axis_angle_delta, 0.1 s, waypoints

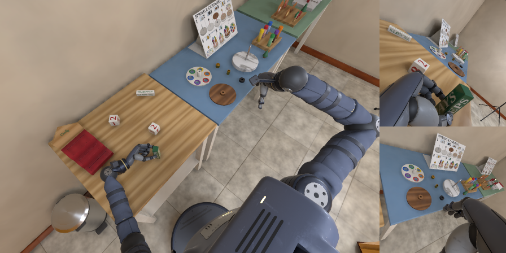R 432 -394 327, -1 0 -100, 87 -50 -1, 96, tips 15 -12 123, 21 106 124, 4 106 125, -13 107 122, -28 104 102. L 519 72 59, -42 -87 -26, -89 45 -4, 11, tips 15 -28 124, 16 -65 125, 6 -44 71, -10 -40 63, -21 -39 57. Base. Camera 160 91 906, 42 -25 -87, -49 -87 2

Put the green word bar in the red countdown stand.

right position: 0.0 0.0 0.0; rotation: 0.04 -0.92 0.40 0.5
left position: 0.8 1.6 2.0; rotation: 0.82 -0.17 0.55 7.0; gripper: 0.0; thumb: 0.0 -0.8 -0.2; index: 0.1 0.7 -0.2; middle: 0.0 0.0 -0.4; ring: 0.0 0.0 -0.4; little: 0.1 -0.1 -0.2
